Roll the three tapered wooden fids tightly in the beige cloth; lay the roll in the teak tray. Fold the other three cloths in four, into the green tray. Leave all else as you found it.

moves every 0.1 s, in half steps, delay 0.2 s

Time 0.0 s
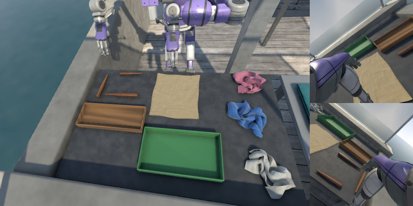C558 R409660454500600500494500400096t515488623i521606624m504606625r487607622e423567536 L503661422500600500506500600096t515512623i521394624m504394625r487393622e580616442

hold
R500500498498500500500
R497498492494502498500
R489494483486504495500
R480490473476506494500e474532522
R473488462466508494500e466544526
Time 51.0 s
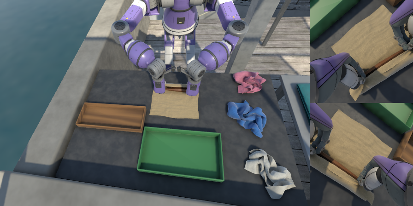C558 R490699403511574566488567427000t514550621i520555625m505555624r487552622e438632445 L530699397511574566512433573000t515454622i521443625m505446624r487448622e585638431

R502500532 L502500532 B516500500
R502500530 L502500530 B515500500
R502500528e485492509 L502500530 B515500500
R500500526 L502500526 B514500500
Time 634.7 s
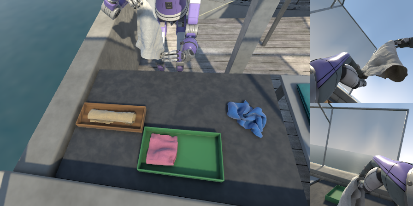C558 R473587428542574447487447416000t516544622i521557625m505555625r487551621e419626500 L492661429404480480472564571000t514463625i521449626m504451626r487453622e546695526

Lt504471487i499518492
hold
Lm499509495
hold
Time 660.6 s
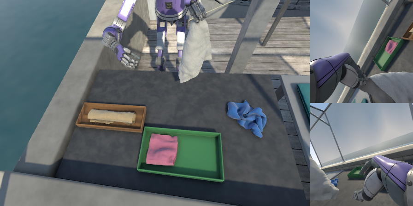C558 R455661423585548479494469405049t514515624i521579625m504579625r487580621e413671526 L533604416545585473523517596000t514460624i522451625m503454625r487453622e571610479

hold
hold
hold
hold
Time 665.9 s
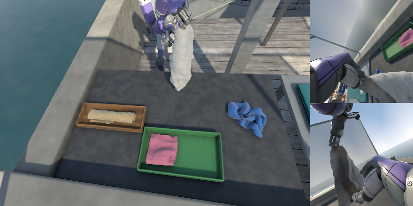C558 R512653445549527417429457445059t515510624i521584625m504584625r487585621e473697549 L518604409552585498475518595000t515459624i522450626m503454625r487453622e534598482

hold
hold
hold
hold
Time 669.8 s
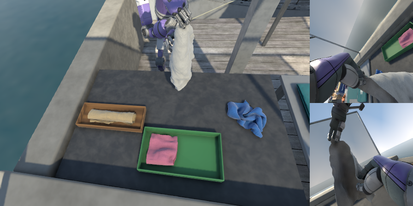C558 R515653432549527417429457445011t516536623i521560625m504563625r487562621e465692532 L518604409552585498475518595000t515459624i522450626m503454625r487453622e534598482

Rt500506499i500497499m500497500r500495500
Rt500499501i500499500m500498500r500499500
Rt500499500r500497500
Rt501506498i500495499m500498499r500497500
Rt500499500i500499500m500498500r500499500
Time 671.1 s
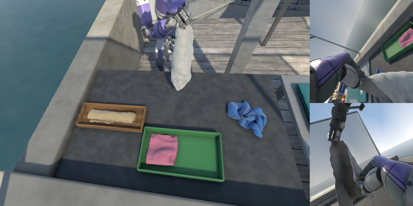C558 R515653432549527417429457444000t516544621i520555624m504555623r487554621e465692532 L518604409552585498475518595000t515459624i522450626m503454625r487453622e534598482

Rt502517493m501497499
Rr500498500
Ri498487495m500496499
hold
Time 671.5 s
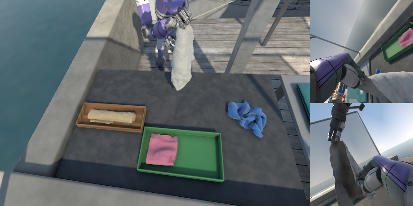C558 R515653432549527417429457444000t515545621i522556625m504555623r487553621e465692532 L518604409552585498475518595000t515459624i522450626m503454625r487453622e534598482

Rt503516492i498486494
Rt503517492m501495498r500499500
Ri498485494
hold
hold
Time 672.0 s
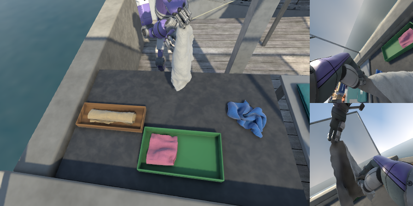C558 R515653432549527417429457445000t515546622i522556625m504554624r487551621e465692532 L518604409552585498475518595000t515459624i522450626m503454625r487453622e534598482

hold
hold
hold
R492496501500498502500e484498493 L502502504498504504500
R484490501502496504500e467494484 L505504508495506510500
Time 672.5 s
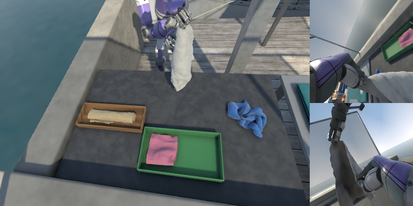C558 R515653432549527417429457444000t515546622i521556625m505554624r487551621e465692532 L518604409552585498475518595000t515459624i522450626m503454625r487453622e534598482

R478486502504494506500e450488472 L511506511493508514500
R476484504505492508500e440482468 L513506513493510514500e565520487
R472482504505492510500e432476465 L515506515491512515500e571516491
R472480502505492508500e434472465 L513506515493512516500e567512495
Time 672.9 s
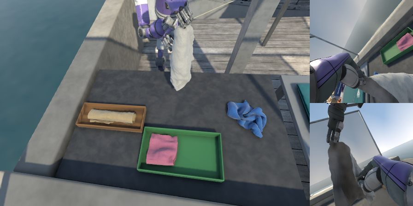C558 R512651432550529418432456442000t515546622i521556625m505554624r487551621e459691529 L518604410547588493478519596000t515459624i522450625m503454625r487453622e541601479

R470482502507492509500e434468467 L513508515493512516500e560518496
R472482502507492509500e446472476 L513508515493510516500e554524498
R472482504505494508500e457478485 L513508515491510515500
R472482504505494508500e470488494 L513508515491512515500
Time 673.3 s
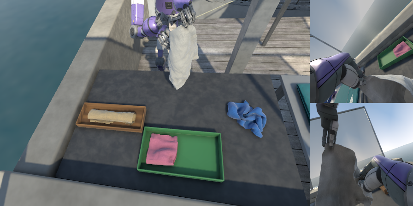C558 R505647433553538424439454435000t515546622i521556625m505554624r487551621e445685522 L521606413535592482485524596000t514459624i522451625m503454625r487453622e556605477

R470482502505492508500e470488494 L513506515493512516500
R474484502505492508500 L513506515493512516500
R478486502504494506500 L509506511493508512500
R486490501504496504500 L508504507495506508500
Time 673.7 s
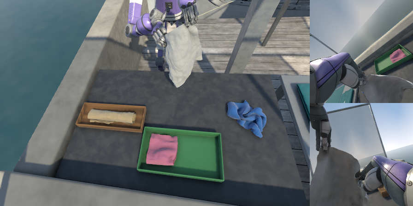C558 R499644434554544428446453430000t515546621i521556625m505554624r487551621e437681520 L524608416522594474491529595000t514459624i522451625m503453625r487453622e566611477

hold
hold
R500500500
hold
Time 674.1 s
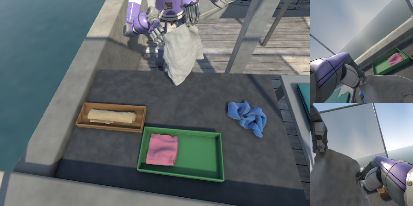C558 R496642435555547431449453428000t514546621i521556626m505554624r487551621e433679519 L525609417516594470493531595000t514459624i522451625m503453625r487453622e572615478

hold
hold
hold
hold
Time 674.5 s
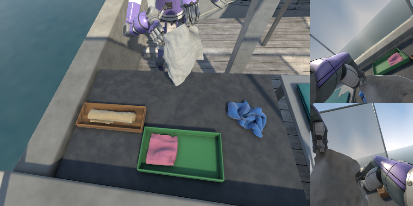C558 R496642435555547430448453428000t514546621i521556626m505554624r487551621e433679519 L525609417516594470493531595000t514459624i522451625m503453625r487453622e572614478

hold
hold
hold
hold
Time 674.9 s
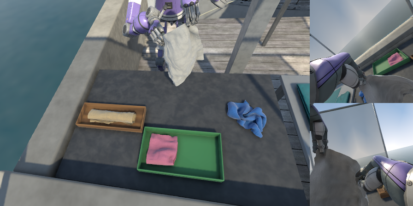C558 R496642435555547430448453428000t514546621i521556626m505554624r487551621e433679519 L525609417517594470493531595000t514459624i522451625m503453625r487453622e572614478

hold
hold
hold
R492494501500498504500 L500504506500504506500
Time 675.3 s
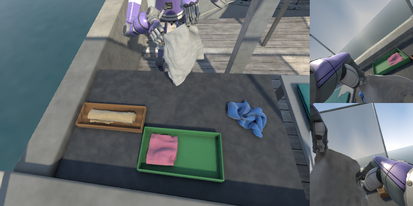C558 R496642435555547430448453428000t514546621i521556626m505555624r487551621e433679519 L525608417517594470493531595000t514459624i522451625m503453625r487453622e572614478

R482488505501496508500 L499508510497508510500
R471482508503496510500 L499510516495510514500
R467478508505494512500 L499512518495512516500
R463476507505494512500 L501512520495514518500
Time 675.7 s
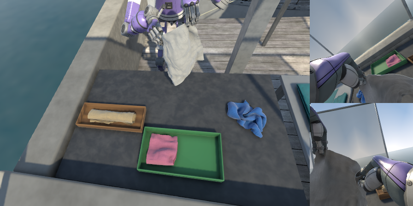C558 R494641435554549432452452427000t514546621i521556626m505555624r487551621e431678518 L524610419511594469495532595000t514459624i522451625m503453625r487453622e574616478

R465476508503494512500 L501512520495514518500
R465476510503494512500e454462497 L501514520495514518500
R465476510505494514500 L499514518495514518500
R463476507505494514500 L499514518495514518500
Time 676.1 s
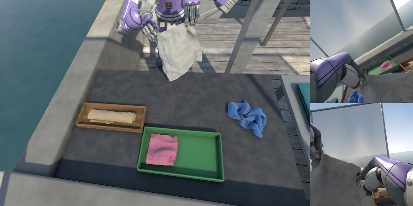C558 R487636437552556436459450424000t514546621i521556626m505555624r487551621e423672517 L524612423496593464500536593000t514459624i522451625m503453626r487453622e580623480

R465476508503492512500 L499514518495514518500
R465476508503492512500 L501514518495514518500
R465476508505494512500 L501514518495514518500
R465476508505494514500 L501514518495514518500
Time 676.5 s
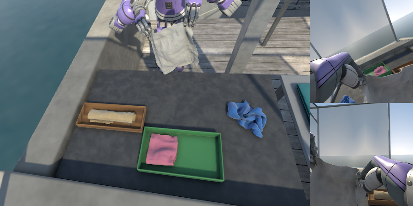C558 R479631439550563440468449420000t514547621i521556626m505555624r487551621e413664517 L523615426480590462505540592000t514459624i522451625m503453626r487453622e587631484

R465476508505494514500 L499514520495516518500
R465478510503494512500 L499514518495514518500e536528531
R465476510503494512500 L499516518495514518500e534528532
R467478508505494514500 L499514518495514518500
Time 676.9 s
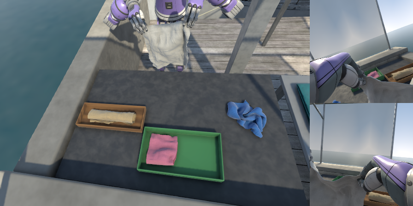C558 R471627441545570444477449417000t514547621i521556626m505555624r487551621e406656518 L522618431464585461509545589000t514459624i522451625m503453626r487453622e594638489

R468478506505494512500 L499514518495514518500
R473482506503496510500 L499512512497510514500
R482488505502496506500 L499508508497508510500
R490494501 L500504504
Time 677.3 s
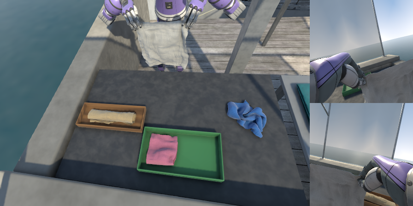C558 R465623443542575448484450415000t514547621i521556626m505555624r487551621e401649521 L522620434452579462512549587000t514459624i522452625m503453626r487453622e600644496

hold
hold
hold
hold
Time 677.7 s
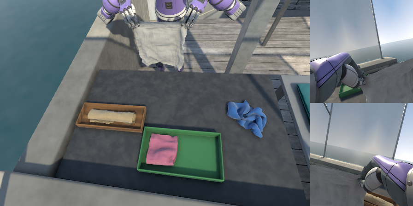C558 R462621444541576449487450414000t514547621i521556626m505555624r487551621e399647521 L521621435447576463512550585000t513459624i522452625m503453626r487453622e602647498

hold
hold
hold
R500500500500500502500
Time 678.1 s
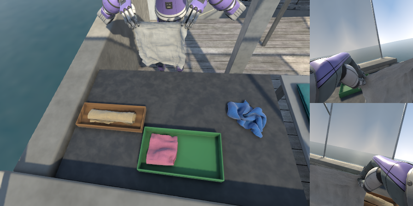C558 R462621444540576449487450414000t514547621i521556626m505555624r487551621e399647521 L521621435447576463512550586000t513459624i522452625m503453626r487453622e602647498

hold
hold
hold
hold
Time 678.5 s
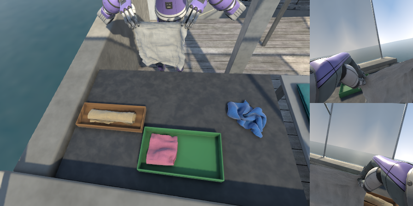C558 R462621444540576449487450414000t514547621i521556626m505555624r487551621e399647521 L521621435447576463512550586000t513459624i522452625m503453626r487453622e602647498

hold
hold
hold
hold
hold
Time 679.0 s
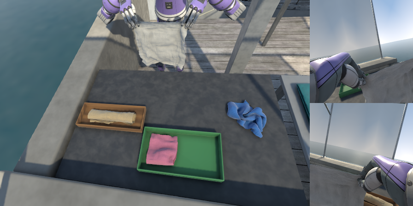C558 R462621444540576449487450414000t514547621i521556626m505555624r487551621e399647521 L521621435447576463512550586000t513459624i522452625m503453626r487453622e602647498

hold
hold
hold
R501504512504500498500 L503504510504500500500
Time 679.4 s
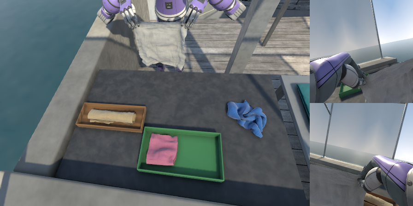C558 R462621444540576449487450414000t514547621i521556626m505555624r487551621e399647521 L521621435447576463512550586000t513459624i522452625m503453626r487453622e602647498

R502508524508500499500 L504508524508500499500
R504514534510500499500 L505512536510500499500
R505518540512500499500 L507518541512500499500
R507524543512500499500 L505524540514500499500
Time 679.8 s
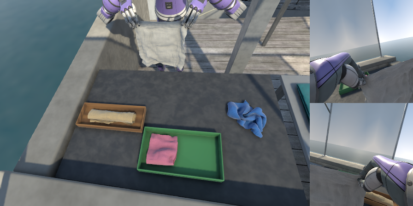C558 R463622446541578452487452413000t514547621i521556626m505555624r487551621e399647522 L522622438447578465513548587000t514459624i522452625m503453626r487453622e603646499

R505526538514500499500 L505526536514500497500
R504534532514500499500 L504532532514502497500
R502538526514500499500 L504536526514502499500
R503542520514500499500e491506517 L505544520512500499500
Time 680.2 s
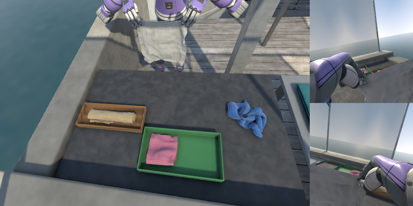C558 R464628456541581459486462409000t514547621i521556626m505555624r487551621e397648525 L523628447449582473513538591000t514459624i522451625m503453626r487453622e606646502

R503546512512500501500 L503548514512500499500
R501548508510500501500 L501548508510500499500
R502550506510500501500 L500548506510500499500
R500548506510500501500 L500548506508500499500
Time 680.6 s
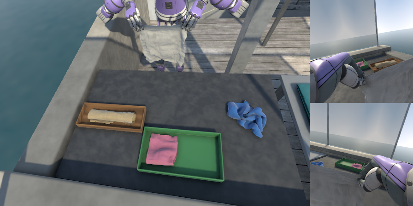C558 R465637460542585467486470406000t514547621i521556626m505555624r487551621e395650528 L524638452449584481514530595000t514459624i522451625m503453626r487453622e609648506

R500548504508500503500 L502548504508500499500
R500548498506502502500 L500548498
R499542490502502504500 L499542488
R498530478496502504500 L498530474496502500500
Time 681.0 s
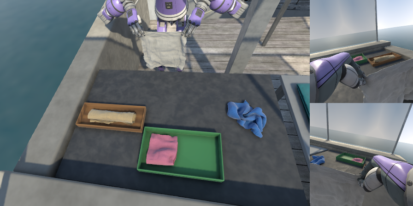C558 R465648461541587472486476404000t514547621i521556626m505555624r487551621e395653532 L524648453450586486514524596000t514459624i522451625m503453626r487453622e611651510

R496518466492504503500 L495518462490502501500
R495512460490504503500 L493512453488502501500
R495508458488504505500 L493510451490502501500
R495508458488502505500 L495508452488502503500
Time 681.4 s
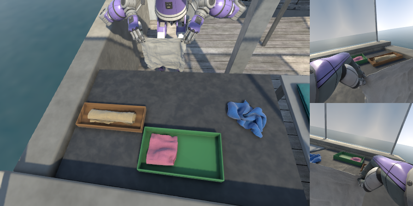C558 R464653457538587469485473405000t514547621i521556626m505555624r487551621e396657533 L523654448450585484515527595000t514459624i522451625m503453626r487453622e610655511

R495508458488502503500 L495508454488504503500
R493512459488504503500 L495512454488502503500
R493514459488504505500 L493514453488502503500
R495516460488504505500e511510493 L493518453488502501500e486512493
